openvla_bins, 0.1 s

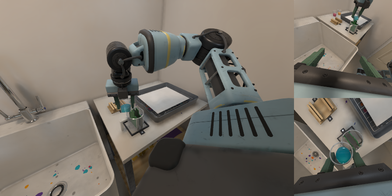R -94 33 428, -5 75 66, 98 -8 16, 49. L -308 203 129, 34 1 94, 92 19 -34, 110. Base. Head -58 32. Camera 406, 0 -85 -52

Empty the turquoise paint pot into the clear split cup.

133 135 125 125 131 128 107 128 128 128 128 128 128 255 128 128 128 128 128
